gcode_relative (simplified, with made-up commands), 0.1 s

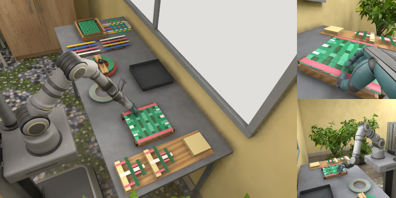R 527 49 35, 64 -3 -77, -1 -100 3, 7, tips 15 25 91, 15 53 91, 6 36 62. Base. Camera 192 -639 945, 34 59 -73, 90 -44 7

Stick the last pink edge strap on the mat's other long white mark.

G91 G1 X6.3 Y0.0 Z-2.0 A0.0 B0.0 C0.0 S3.6
M100 (thumb) -0.1 2.0 0.1
M100 (index) 0.9 -1.5 0.1
